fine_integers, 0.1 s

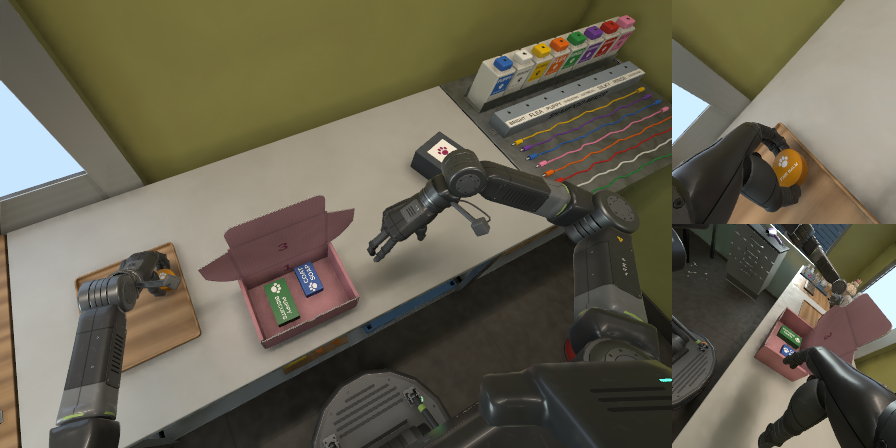R 411 -138 156, -1 -1 -100, 6 100 -1, 96, tips 15 -12 123, 24 104 125, 6 106 125, -10 40 66, -21 39 60. L 626 378 39, 0 0 -100, -96 27 0, 48, tips 15 -15 124, 24 -78 125, 6 -77 125, -10 -40 62, -21 -39 56. Base. Camera 180 170 859, 42 -26 -87, -46 -89 4
41056,-13787,15556,-1000,-31320,89,9600,1500,-1246,12289,2368,10443,12476,635,10604,12537,-978,4016,6592,-2136,3919,5968,62639,37782,3862,18949,-25014,19,4757,1506,-1484,12425,2359,-7788,12520,624,-7693,12467,-978,-4033,6210,-2082,-3932,5574,0,0,0

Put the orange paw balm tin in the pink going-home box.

41037,-13795,15571,-1000,-31321,65,9600,1507,-1221,12263,2399,10577,12413,620,10543,12506,-984,4014,6596,-2113,3922,5978,60769,37175,7328,18280,-25544,-38,3290,1590,-2838,12234,2263,-7013,12421,625,-6959,12337,-980,-4035,5947,-2035,-3982,5380,4,8,2
